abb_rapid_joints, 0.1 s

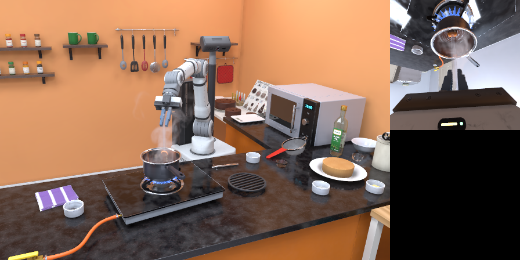R joints 50 13 82 7 40 -10, 491 -494 315, 51 -49 -71, 70 72 0, 11. Torso joints 381. Base. Camera 1650 -1088 740, -79 51 -33, 54 84 2
MoveAbsJ [50.4,13.2,82.3,6.9,40.2,-9.7], vmax, fine, tool0;
g_MoveTo 11.1;
Set_torso [380.5];
Set_base [0.0,0.0,0.0];

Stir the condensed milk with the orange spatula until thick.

MoveAbsJ [52.9,17.4,76.4,8.9,42.4,-13.0], vmax, fine, tool0;
g_MoveTo 0.0;
